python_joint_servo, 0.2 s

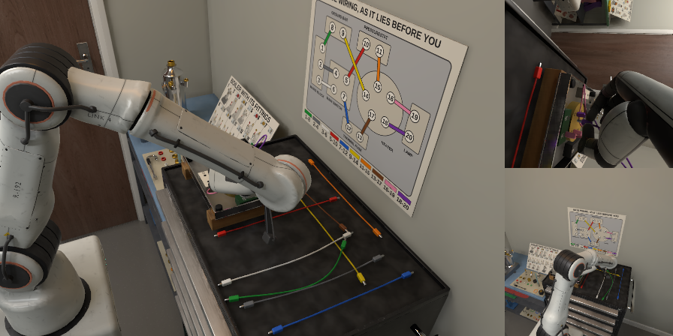R joints 19 16 109 19 108 129, 549 71 105, 52 60 -61, -76 65 0, 0, tips 24 53 154, 26 80 157, 10 62 96, -14 59 86, -30 57 78. Torso joints 527. Base. Camera 238 -651 740, 34 72 -60, 91 -42 0
arm.servo_j([0.333, 0.275, 1.911, 0.340, 1.893, 2.252])
arm.gripper.move(0.000)
arm.move_thumb(0.024, 0.053, 0.154)
arm.move_index(0.026, 0.080, 0.157)
arm.move_middle(0.010, 0.062, 0.096)
arm.move_ring(-0.014, 0.059, 0.086)
arm.move_little(-0.030, 0.057, 0.078)
torso.move(0.527)
base.move(0.000, 0.000, 0.000)

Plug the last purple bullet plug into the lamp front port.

arm.servo_j([0.330, 0.282, 1.920, 0.350, 1.876, 2.248])
arm.move_thumb(0.025, 0.057, 0.153)
arm.move_index(0.027, 0.075, 0.155)
arm.move_middle(0.010, 0.062, 0.094)
arm.move_ring(-0.014, 0.059, 0.084)
arm.move_little(-0.030, 0.058, 0.076)
